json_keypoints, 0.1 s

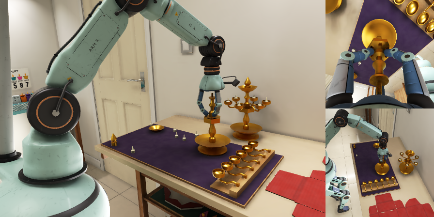R 483 -205 174, -1 0 -100, -100 8 1, 26, tips 0 -24 146, 16 10 146, -17 11 147. Base. Camera -299 -571 418, 76 60 -25, 60 -79 -6
{"arm": {"points": [483.7, -204.5, 293.9, 506.0, -206.7, 173.7, 459.9, -203.1, 174.0], "thumb": [0.0, -24.3, 146.0], "index": [16.1, 10.5, 145.6], "middle": [-16.5, 11.1, 146.7]}, "base": [0.0, 0.0, 0.000]}

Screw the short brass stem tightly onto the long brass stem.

{"arm": {"points": [484.0, -204.2, 294.0, 505.1, -195.7, 173.9, 461.9, -214.0, 174.2], "thumb": [0.0, -24.2, 145.9], "index": [15.8, 9.3, 144.5], "middle": [-17.0, 11.1, 146.6]}, "base": [0.1, 0.0, 0.000]}
